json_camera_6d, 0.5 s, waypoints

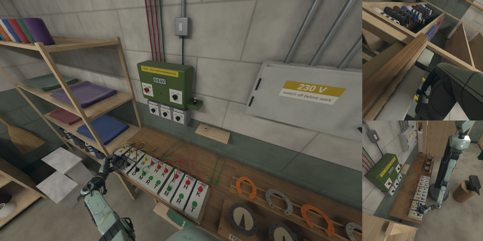R -429 276 882, 68 -32 66, -73 -43 54, 3, tips 22 40 129, 24 69 131, 8 54 76, -14 51 67. Base. Head -62 38. Camera 839, 0 -79 -62
{"arm": {"position": [-0.429, 0.276, 0.882], "rotation": [-0.109, 0.844, 0.525, -0.729, -0.427, 0.535], "gripper": 0.003, "thumb": [0.022, 0.040, 0.129], "index": [0.024, 0.069, 0.131], "middle": [0.008, 0.054, 0.076], "ring": [-0.014, 0.051, 0.067]}, "base": [0.000, 0.000, 0.000], "head": [-1.083, 0.664]}

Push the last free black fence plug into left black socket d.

{"arm": {"position": [-0.429, 0.261, 0.869], "rotation": [-0.118, 0.853, 0.508, -0.729, -0.422, 0.540], "gripper": 0.004, "thumb": [0.022, 0.040, 0.129], "index": [0.024, 0.073, 0.130], "middle": [0.008, 0.053, 0.084], "ring": [-0.013, 0.049, 0.077]}, "base": [0.000, 0.000, 0.000], "head": [-1.082, 0.664]}
